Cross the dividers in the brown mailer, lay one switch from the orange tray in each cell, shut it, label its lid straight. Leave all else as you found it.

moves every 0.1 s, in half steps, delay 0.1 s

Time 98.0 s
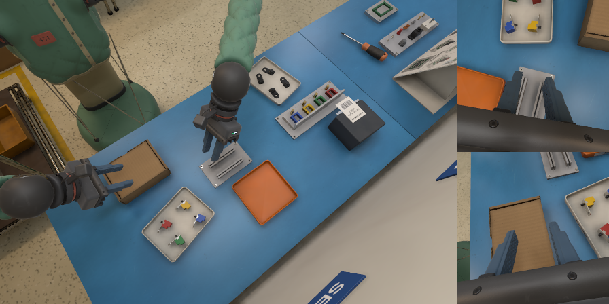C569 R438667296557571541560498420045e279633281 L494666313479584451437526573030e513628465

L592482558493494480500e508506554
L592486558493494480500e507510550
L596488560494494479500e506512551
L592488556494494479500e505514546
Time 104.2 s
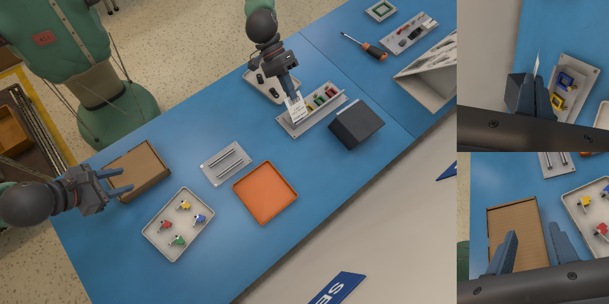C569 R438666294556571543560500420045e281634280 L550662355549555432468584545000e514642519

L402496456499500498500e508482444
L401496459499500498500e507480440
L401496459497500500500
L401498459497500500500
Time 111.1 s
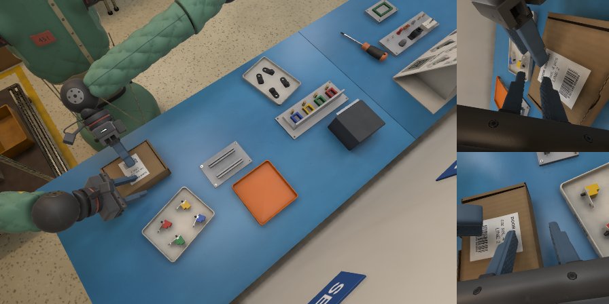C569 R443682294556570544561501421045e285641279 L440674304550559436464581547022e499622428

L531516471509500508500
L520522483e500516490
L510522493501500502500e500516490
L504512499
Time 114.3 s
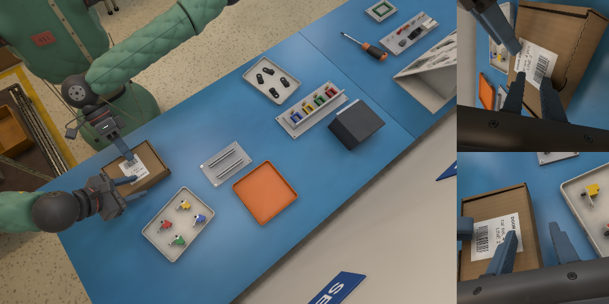C569 R443682294556570544561501421045e285641279 L434681313547564439461577551021e500624429

R496454501 L499450508
R472440499501502494500 L499432531498500507500
R442446499504506492500e441502502 L497434555494498515500e522490556
R418456494506510488500e414512505 L495440576490498520500e531500574
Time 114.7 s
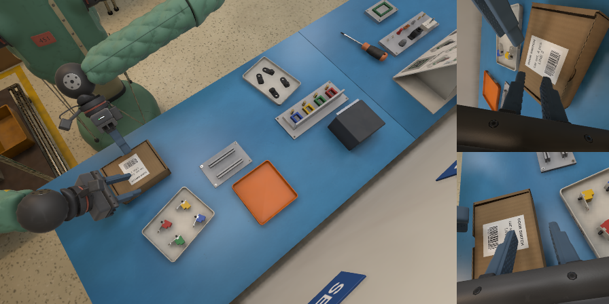C569 R436673293559568544559500420045e277639280 L433669319544565439456575549022e502620436

R407468490508510487500e400524508 L496448588488498524500e535510586
R403480488509510486500e394536512 L497454592489498526500
R406480488509510486500 L498460587491498524500
R406478488509510488500 L500466573493498520500
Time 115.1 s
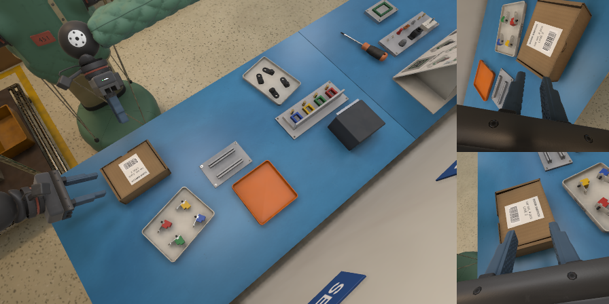C569 R416667290569559542553499415045e253644283 L432659338533567434443570542022e509621456

R409476489509510488500 L499474556495498516500
R423480491507508490500 L499484531
R445488494504506492500 L500494510500500503500
R470494497
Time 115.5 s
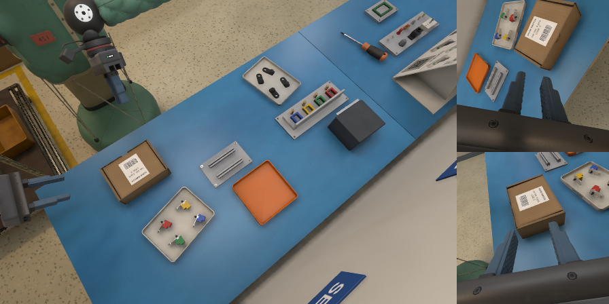C569 R399664288576551540547499412045e234650289 L432655345529568432438567540022e511623464

R493494500502500499500
hold
R501496504
hold
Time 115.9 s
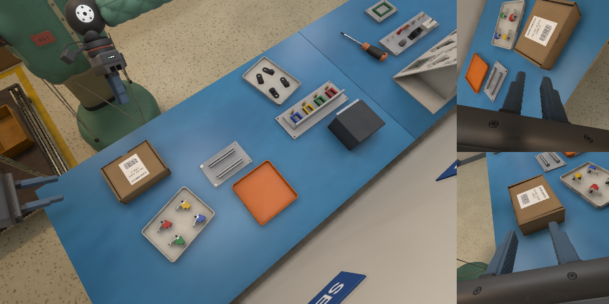C569 R398664287577550540547500412045e233651290 L432656345528568432437567540022e511623465

hold
hold
R500498503
L501498504
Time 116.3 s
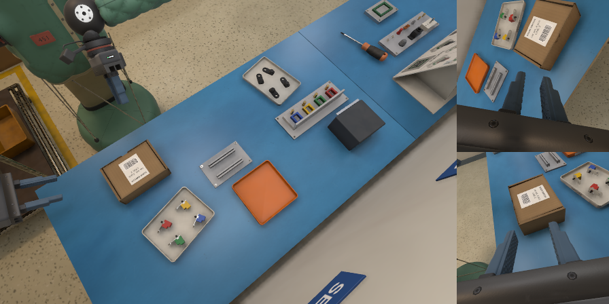C569 R398663287577550540547500412045e232651290 L432656345529568432437567540022e511623464

hold
hold
hold
hold
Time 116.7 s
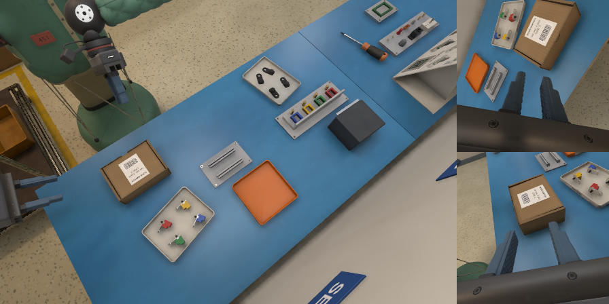C569 R398664287577550540547500412045e232651290 L432656345529568432437567540022e511623464

hold
hold
hold
hold
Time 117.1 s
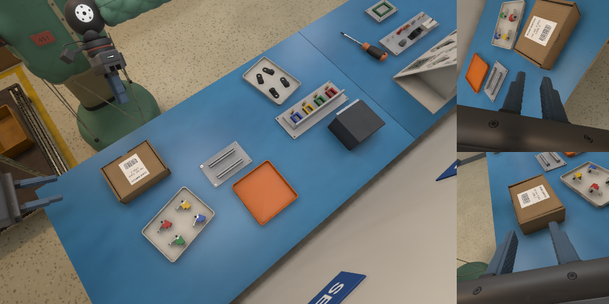C569 R398664287577550540547500412045e232651290 L432656345529568432437567540022e511623464

done
